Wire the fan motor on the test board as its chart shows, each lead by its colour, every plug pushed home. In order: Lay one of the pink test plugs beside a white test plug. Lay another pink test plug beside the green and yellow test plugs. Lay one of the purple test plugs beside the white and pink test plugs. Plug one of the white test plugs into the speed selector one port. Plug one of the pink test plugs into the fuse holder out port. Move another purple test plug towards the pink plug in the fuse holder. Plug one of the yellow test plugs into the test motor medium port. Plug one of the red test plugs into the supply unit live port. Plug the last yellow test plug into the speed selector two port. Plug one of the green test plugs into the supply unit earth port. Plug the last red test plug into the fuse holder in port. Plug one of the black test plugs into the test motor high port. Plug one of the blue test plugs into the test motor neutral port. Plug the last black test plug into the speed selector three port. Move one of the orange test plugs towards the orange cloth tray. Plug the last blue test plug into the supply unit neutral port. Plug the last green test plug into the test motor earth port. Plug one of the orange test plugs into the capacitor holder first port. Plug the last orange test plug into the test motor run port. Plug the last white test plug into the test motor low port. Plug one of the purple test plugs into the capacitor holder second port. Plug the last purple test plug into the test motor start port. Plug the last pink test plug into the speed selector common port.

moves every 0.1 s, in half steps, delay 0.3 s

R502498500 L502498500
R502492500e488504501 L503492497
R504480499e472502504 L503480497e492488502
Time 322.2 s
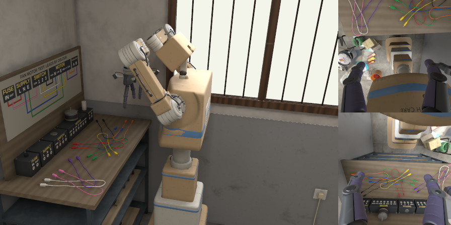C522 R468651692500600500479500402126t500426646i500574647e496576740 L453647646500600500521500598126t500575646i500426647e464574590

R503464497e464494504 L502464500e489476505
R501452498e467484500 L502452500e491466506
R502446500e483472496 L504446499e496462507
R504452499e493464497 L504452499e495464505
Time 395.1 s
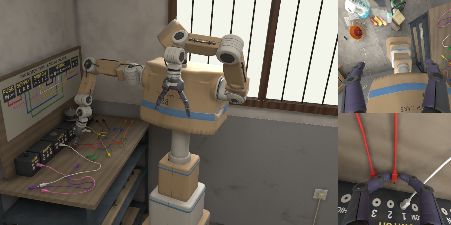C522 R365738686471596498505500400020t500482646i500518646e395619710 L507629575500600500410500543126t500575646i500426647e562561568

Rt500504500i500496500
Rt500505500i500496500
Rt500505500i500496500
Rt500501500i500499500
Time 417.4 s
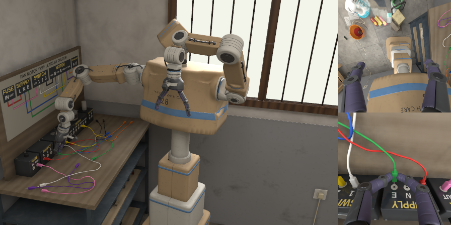C522 R350730653472596506480500402006t500488646i500511646e386627688 L507629575500600500410500543126t500575646i500426647e562561568

R489498505t500517492i500474486
R492498503t500520489i500469482
R489498505t500523487i500465478
R487498505t500526485i500461474
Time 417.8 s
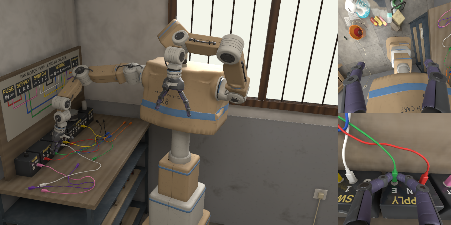C522 R347730653472596506480500402006t500488646i500511646e386627687 L507629575500600500410500543126t500575646i500426647e562561568

R485498504t500529482i500458469
R483500506t500531480i500455464
R481500508
R481500506t500531480i500455466
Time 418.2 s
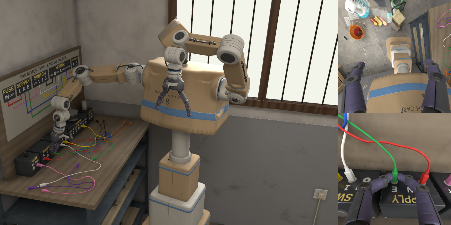C522 R346730654473596506480500402005t500489645i500511646e386627686 L507629575500600500410500543126t500575646i500426647e561561568

hold
hold
hold
R496500503
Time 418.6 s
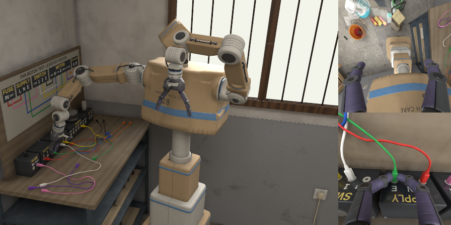C522 R345730654473596506480500402005t500490645i500511646e386628686 L508629575500600500410500543126t500575646i500426647e561561568

R506498499
R508498499
hold
hold
hold
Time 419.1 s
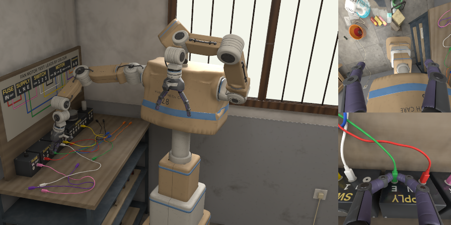C522 R346730654472596506479500402005t500490645i500511646e386627686 L507629575500600500410500543126t500575646i500426647e561561568

Rt500524486i500463476
Rt500509496i500486494
R504496498t500499500i500501500
R506492499t500497500i500503500
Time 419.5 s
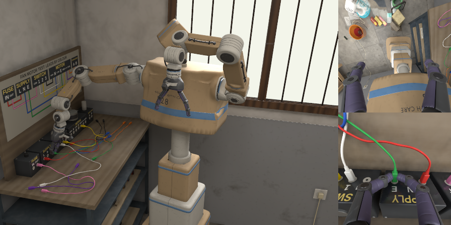C522 R346730654472596506479500402005t500489645i500511646e386627687 L507629575500600500410500543126t500575646i500426647e562561568

R516472498t500496500i500504500
R530450502500498500500t500483500i500517500
R543444531500488500500t500471500i500528500
R546452566500474500500t500474500i500527500
R540474587500452500500t500485500e544458600 Le494500503
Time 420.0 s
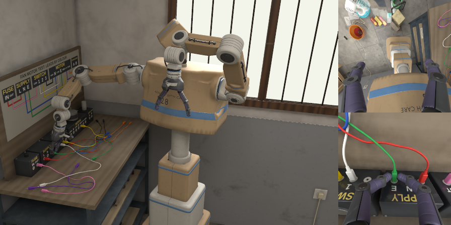C522 R348726653472596505480500402014t500484645i500515646e386625690 L507629575500600500410500543126t500575646i500426647e562561568

R535494597500432500500e556458601
R531502596500424500500
R529504598500422500500
R527506596500424500500
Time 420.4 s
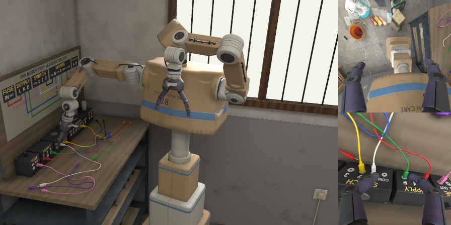C522 R356719667471596498507500400070t500456646i500543647e395615711 L507629575500600500410500543126t500575646i500426647e562561568

R523510593500426500500
R518522569500442500500
R511532540500464502500e494516497
R506522519500482500500e494518497
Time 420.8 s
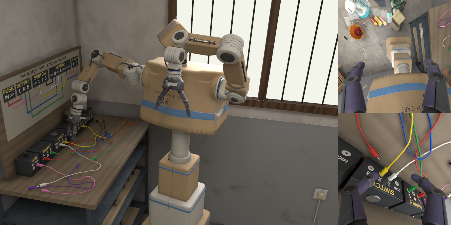C522 R362721688477596483560500420072t500455646i500544646e405607721 L507629575500600500410500543126t500575646i500426647e562561568

hold
hold
R504496500
hold
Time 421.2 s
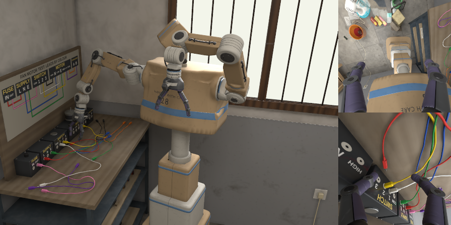C522 R364726695482596477577499437072t500455646i500544646e404610721 L507629575500600500410500543126t500575646i500426647e562561568

hold
R502514502500494502500
R502532504500488502500
R502540502500490502500
